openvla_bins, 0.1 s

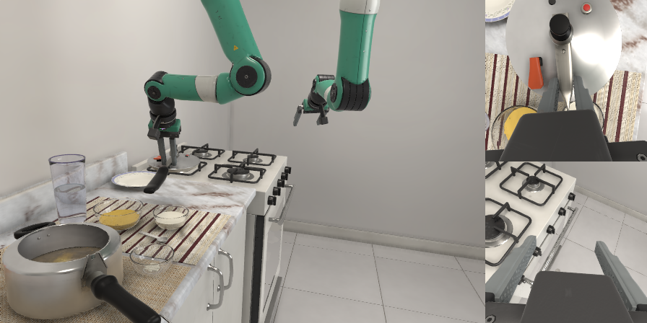R 245 -149 1376, -7 40 92, 99 -6 10, 80. L -217 -2 1069, -3 77 63, 100 6 -2, 19. Base. Camera 1353, 4 -97 -26

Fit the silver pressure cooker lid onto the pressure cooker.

128 128 128 128 128 128 255 131 129 123 129 114 125 0 128 128 128
